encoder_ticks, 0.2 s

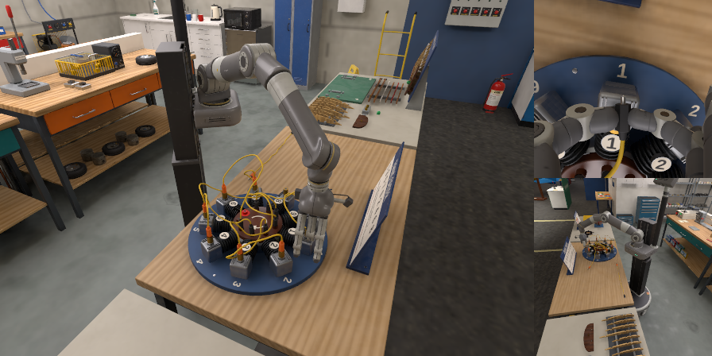R joints 66 63 -5 58 -13 69 28, 326 -670 947, 1 0 -100, -47 -88 0, 8, tips 0 -17 157, 30 102 174, 0 15 160, -30 95 176. Torso joints 869. Base. Camera 65 -1372 1644, 13 82 -56, 99 -16 0
2798,2767,1991,2710,1895,2829,2367,8,0,-17,157,30,102,174,0,15,160,-30,95,176,869,0,0,2048

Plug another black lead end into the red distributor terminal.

2800,2778,1992,2710,1899,2819,2369,0,0,-11,155,30,108,170,0,4,155,-30,95,176,868,0,0,2048
